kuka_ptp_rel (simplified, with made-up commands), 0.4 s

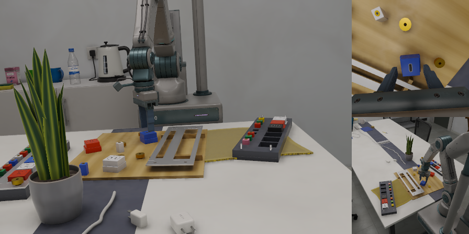R joints 4 23 -5 125 4 31 51, 455 -58 63, 0 0 -100, -89 -45 0, 55. Torso joints 430. Base. Camera 1643 87 355, -97 -4 -22, -3 100 -7

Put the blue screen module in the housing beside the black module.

PTP_REL {A1 0.39, A2 2.69, A3 0.36, A4 0.43, A5 0.57, A6 -3.13, A7 -0.58}
